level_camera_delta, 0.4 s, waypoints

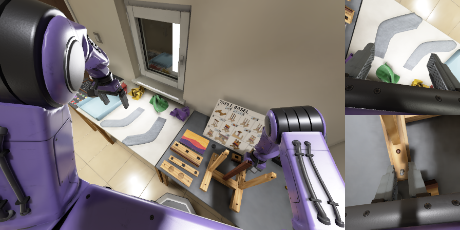R 426 731 191, -11 98 -18, -86 0 52, 23. L -267 383 394, 0 100 0, -97 0 23, 94. Base. Camera 788, 0 77 64, 100 0 0

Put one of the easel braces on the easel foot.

R500501500500500500540 L499499499 B500500500
